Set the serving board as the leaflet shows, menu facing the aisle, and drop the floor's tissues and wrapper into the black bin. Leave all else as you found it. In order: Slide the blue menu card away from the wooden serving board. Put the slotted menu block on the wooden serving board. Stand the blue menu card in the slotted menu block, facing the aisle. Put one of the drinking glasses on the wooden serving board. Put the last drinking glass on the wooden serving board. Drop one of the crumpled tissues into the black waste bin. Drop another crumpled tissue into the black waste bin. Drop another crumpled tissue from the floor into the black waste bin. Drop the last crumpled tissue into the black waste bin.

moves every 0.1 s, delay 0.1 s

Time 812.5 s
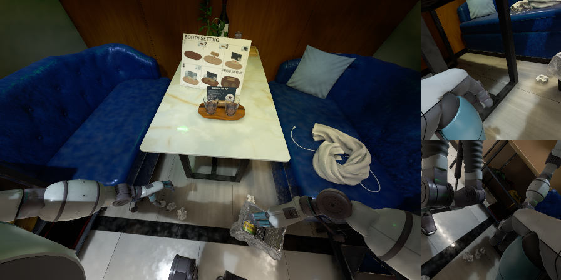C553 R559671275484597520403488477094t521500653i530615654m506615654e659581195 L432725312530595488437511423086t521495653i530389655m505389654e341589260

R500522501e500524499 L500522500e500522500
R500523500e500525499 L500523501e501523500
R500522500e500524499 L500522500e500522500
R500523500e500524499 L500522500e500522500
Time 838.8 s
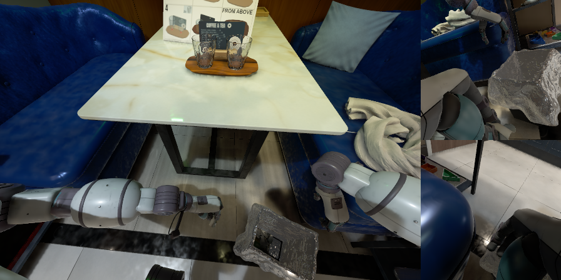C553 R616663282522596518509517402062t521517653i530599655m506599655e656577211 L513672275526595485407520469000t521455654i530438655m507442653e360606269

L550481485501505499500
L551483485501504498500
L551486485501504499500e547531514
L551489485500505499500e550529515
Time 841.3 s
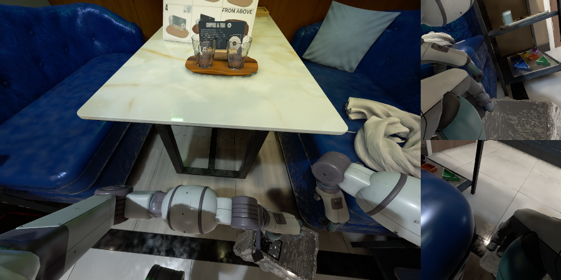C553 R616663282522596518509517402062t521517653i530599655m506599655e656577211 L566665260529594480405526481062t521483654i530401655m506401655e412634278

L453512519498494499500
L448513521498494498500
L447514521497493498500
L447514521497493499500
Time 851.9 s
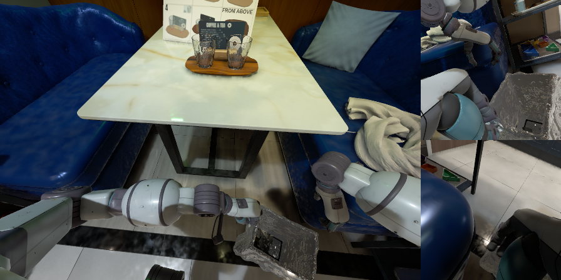C553 R616662282522596518509517402062t521517653i530599655m506599655e656577211 L548663268525595483405521476000t521453654i531437655m506441654e395629274

L551499479500505497500
L548501480500504497500
L542501482500503497500e540505512
L531501487500503497500e530499515
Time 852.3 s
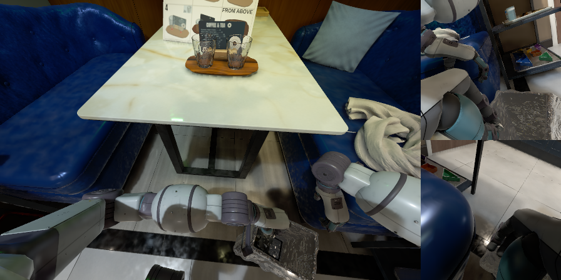C553 R616663282522596518509517402062t521517653i530599655m506599655e656577211 L566663261527594481405524482000t521453654i531437655m506441654e415636277

L521501492e519500509
L510501495
L503500498
hold
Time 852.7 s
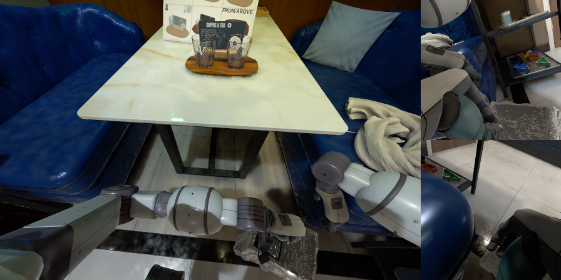C553 R616663282522596518509517402062t521517653i530599655m506599655e656577211 L574664258529594481405526484000t521453654i531437655m506441654e420636279

hold
Lt503479493
L500499500t502491497i499502499m500494500
L500498500t501514500i499481502m499480502
L499498500t502522500i499470501m500466503
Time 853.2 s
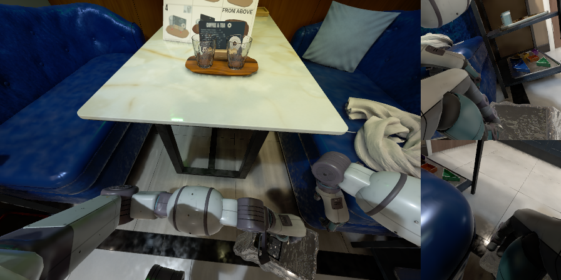C553 R616663282522596518509517402062t521517653i530599655m506599655e656577211 L574663258529594481405526484000t521453653i530434656m506434654e420636279

L497498501t501531500i499470499m500467500
L492498502i500483498m500480498
L484497504i500490498m500491498
L475497506i500495500
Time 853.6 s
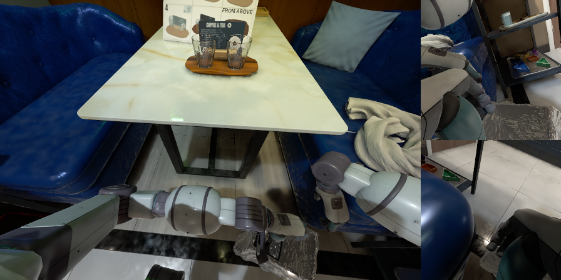C553 R616663282522596518509517402062t521517653i530599655m506599655e656577211 L570662258529594481405526484059t522482653i530404655m506402654e417635279

L465494508
L457493510i500499500
L452492511
L450492512
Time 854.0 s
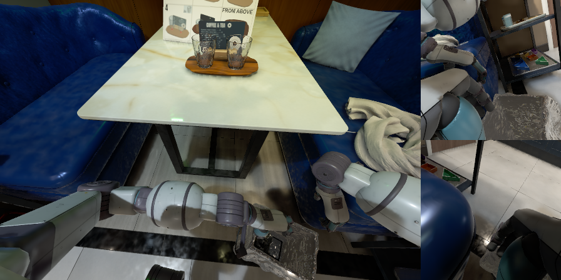C553 R616663282522596518509517402062t521517653i530599655m506599655e656577211 L554660262529594481405526484063t522484653i530401655m506401654e399627281

L450491512
L451491511
L456493510
L462494509
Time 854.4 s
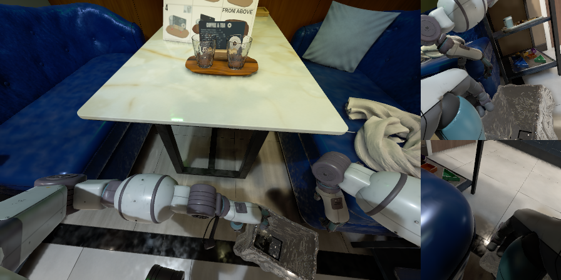C553 R616663282522596519509517402062t521517653i530599655m506599655e656577211 L532656267529594481405527484063t522484653i530401654m506401654e379614281

L471496507
L480497504
L490499502
hold
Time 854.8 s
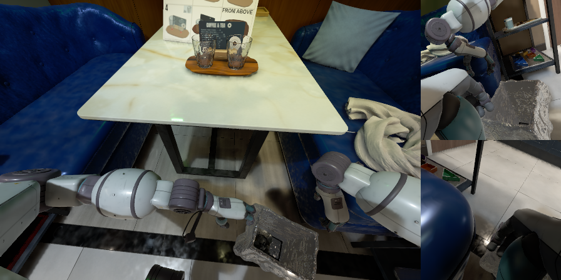C553 R616663282522596518509517402062t521517653i530599655m506599655e656577211 L525654269529594481405526484063t522484653i530401654m506401654e370607281

hold
hold
hold
hold
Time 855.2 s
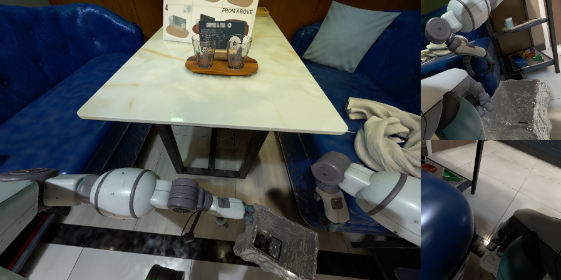C553 R616663282522596518509517402062t521517653i530599655m506599655e656577211 L525654269529594481405526484063t522484653i530401654m506401654e370607281

hold
hold
hold
hold
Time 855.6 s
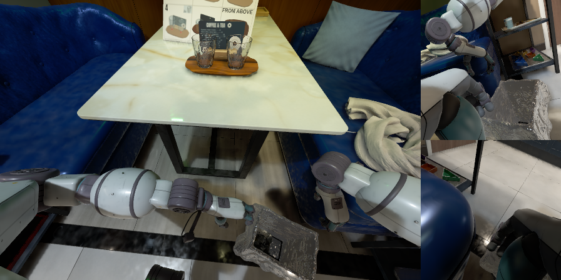C553 R616663282522596518509517402062t521517653i530599655m506599655e656577211 L525655269529594481405526484063t522484653i530401654m506401654e370607281

done
